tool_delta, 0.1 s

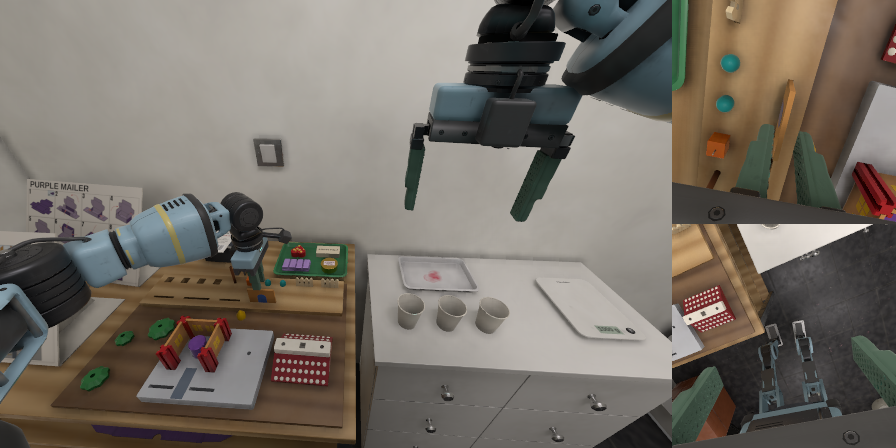R 149 138 258, 0 100 0, 98 0 -21, 110. L -201 477 463, 1 100 -1, -6 -1 -100, 19. Base. Camera 579, 0 54 84, 100 0 0

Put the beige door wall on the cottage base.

R499500500 L500500505501500500500 B500500500
